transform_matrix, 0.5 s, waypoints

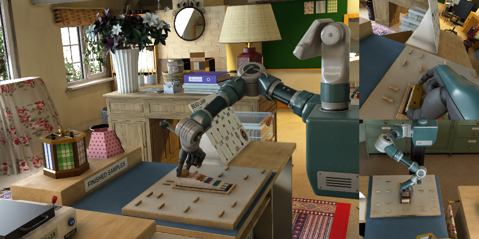R 580 -153 81, 36 -2 -93, -6 -100 0, 39, tips 15 10 124, 14 83 125, 7 45 63, -10 43 56, -22 42 51. Camera -43 1227 597, 40 -89 -21, -91 -40 -6
matrix: 0.931 -0.063 0.361 0.580 -0.060 -0.998 -0.019 -0.153 0.361 -0.004 -0.932 0.081; gripper: 0.039; thumb: 0.015 0.010 0.124; index: 0.014 0.083 0.125; middle: 0.007 0.045 0.063; ring: -0.010 0.043 0.056; little: -0.022 0.042 0.051

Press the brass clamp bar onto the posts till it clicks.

gripper: 0.042; thumb: 0.015 0.007 0.124; index: 0.015 0.087 0.125; middle: 0.007 0.044 0.073; ring: -0.010 0.041 0.062; little: -0.021 0.040 0.057
